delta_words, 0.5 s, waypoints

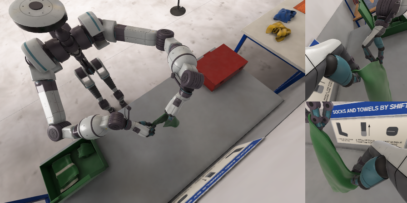R -68 939 259, 50 78 37, 65 -5 -76, 0, tips 21 46 154, 30 65 156, 6 64 154. L 50 800 294, -5 100 -2, 55 4 83, 0, tips 19 -48 154, 30 -62 155, 6 -61 154. Base. Camera 1988, -6 90 42, 100 7 0

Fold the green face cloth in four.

R left 15 up 8 near 37 tipnear 6 cw 3 tipleft 5t505534486i498475489m501490495 L right 7 down 10 near 16 tipnear 1 ccw 13 tipleft 1t506466485i499523490m501509496 B500500500
